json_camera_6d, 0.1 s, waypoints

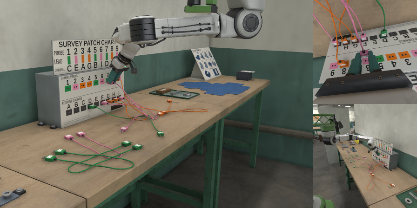R -220 -119 1537, -51 72 48, -51 20 -84, 24. Base. Camera 449, 2 -97 -24
{"arm": {"position": [-0.220, -0.119, 1.537], "rotation": [0.694, 0.669, -0.267, -0.511, 0.195, -0.837], "gripper": 0.024}, "base": [0.000, 0.000, 0.000]}

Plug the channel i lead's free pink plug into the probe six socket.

{"arm": {"position": [-0.231, -0.121, 1.543], "rotation": [0.701, 0.667, -0.253, -0.496, 0.201, -0.845], "gripper": 0.000}, "base": [0.000, 0.000, 0.000]}
